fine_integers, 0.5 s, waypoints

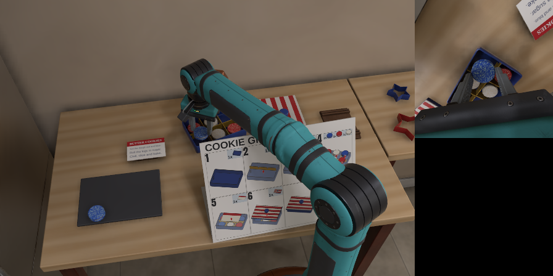R 528 343 74, 0 0 -100, 33 95 0, 47. Base. Camera -372 266 1088, 65 4 -76, 2 -100 -3
52803,34313,7358,-5198,-30981,-63,4681,0,0,0

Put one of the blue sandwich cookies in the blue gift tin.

52812,34243,4591,-5202,-30975,-65,4374,-7,0,1
